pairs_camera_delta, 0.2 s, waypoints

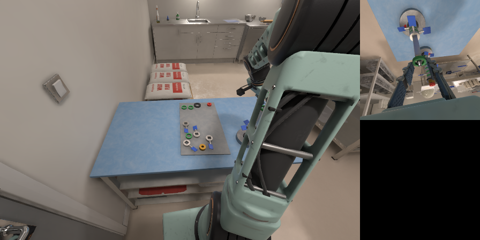R 412 -72 646, 55 46 70, -29 -67 68, 40. Base. Camera 680, 0 -71 -71

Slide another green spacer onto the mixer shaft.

position x=+0 y=+12 z=+11 rotation rx=+0.1 ry=+0.0 rz=+0.0 grip=-10 | base forward=+0 left=+0 turn_left=+0.0
